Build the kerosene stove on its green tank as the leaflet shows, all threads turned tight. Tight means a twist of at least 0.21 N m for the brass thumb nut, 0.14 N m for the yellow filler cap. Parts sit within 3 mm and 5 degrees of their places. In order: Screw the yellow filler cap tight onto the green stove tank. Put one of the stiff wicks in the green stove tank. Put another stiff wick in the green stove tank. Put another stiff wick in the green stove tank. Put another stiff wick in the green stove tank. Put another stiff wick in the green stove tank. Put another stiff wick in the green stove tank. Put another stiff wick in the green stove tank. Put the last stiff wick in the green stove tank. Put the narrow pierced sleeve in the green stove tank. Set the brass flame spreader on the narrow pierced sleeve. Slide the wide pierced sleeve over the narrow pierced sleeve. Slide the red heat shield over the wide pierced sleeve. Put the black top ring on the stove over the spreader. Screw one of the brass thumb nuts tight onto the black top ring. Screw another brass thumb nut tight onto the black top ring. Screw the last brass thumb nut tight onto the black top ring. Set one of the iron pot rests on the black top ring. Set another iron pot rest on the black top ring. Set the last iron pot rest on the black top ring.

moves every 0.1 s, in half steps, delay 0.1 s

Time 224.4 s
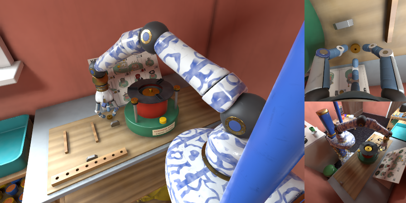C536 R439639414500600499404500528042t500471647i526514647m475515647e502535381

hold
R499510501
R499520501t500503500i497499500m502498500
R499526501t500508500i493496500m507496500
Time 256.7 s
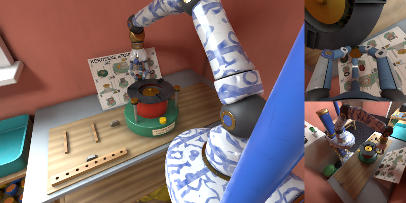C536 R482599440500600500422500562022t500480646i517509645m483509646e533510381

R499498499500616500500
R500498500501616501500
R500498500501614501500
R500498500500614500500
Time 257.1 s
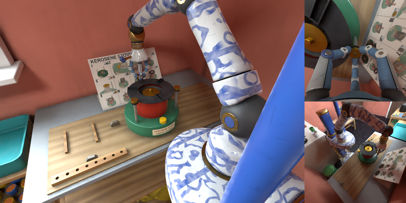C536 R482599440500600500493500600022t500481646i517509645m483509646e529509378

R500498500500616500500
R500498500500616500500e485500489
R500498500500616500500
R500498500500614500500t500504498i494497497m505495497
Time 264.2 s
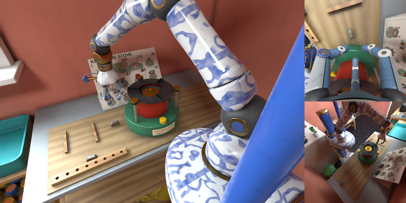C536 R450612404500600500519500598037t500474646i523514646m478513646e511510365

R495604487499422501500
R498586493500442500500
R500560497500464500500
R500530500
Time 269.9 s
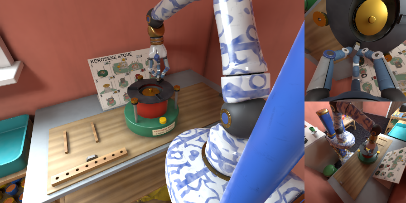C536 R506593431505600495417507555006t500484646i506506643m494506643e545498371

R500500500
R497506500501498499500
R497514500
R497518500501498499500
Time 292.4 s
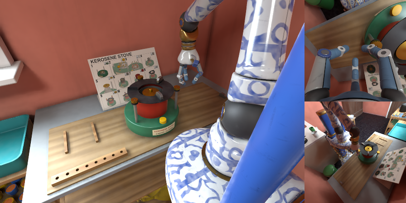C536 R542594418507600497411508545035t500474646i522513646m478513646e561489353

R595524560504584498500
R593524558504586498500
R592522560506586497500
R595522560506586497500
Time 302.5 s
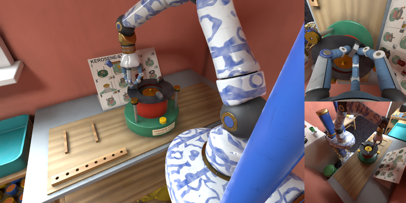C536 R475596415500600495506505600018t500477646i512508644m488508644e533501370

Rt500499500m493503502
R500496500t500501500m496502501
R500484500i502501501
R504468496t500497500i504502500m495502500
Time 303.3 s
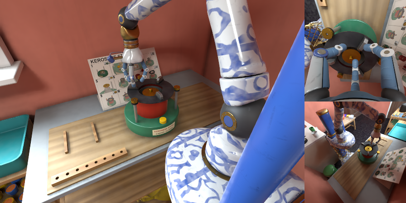C536 R480588408500600496507504600053t500464646i530517646m470517646e537495363

R563470411t500482500i517510500m483510500
R564468409500500500500t500482500i517510500m483510500
R564468409500500500500t500486500i513507500m487508500
R564470409501500499500t500492500
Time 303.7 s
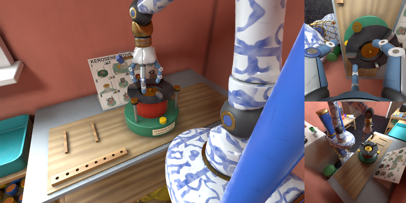C536 R493581390499600499507502600098t500442647i549529647m451528647e546486341

R564470409501500499500i503502500
R560470414
R549474428
R536482446499500499500
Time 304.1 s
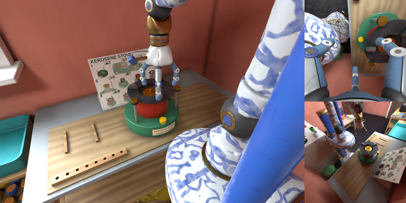C536 R506575372499600501507499600110t500437647i554531647m445532647e556485315

R520490472
R507496490
hold
hold
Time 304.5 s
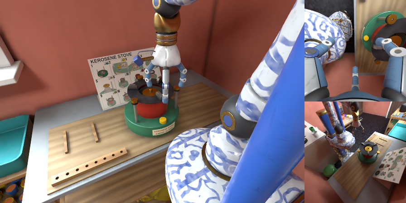C536 R509573367499600500507500600110t500437647i554531647m445532647e559487305

hold
hold
hold
hold
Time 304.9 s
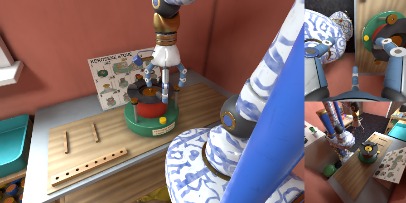C536 R509573367500600500507500600110t500437647i554531647m445532647e559486306

hold
hold
hold
hold
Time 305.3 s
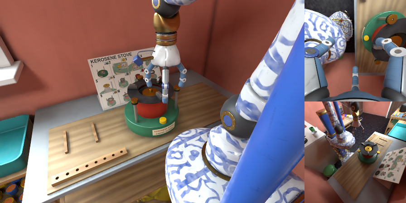C536 R509573367500600500507500600110t500437647i554531647m445532647e559486306

done
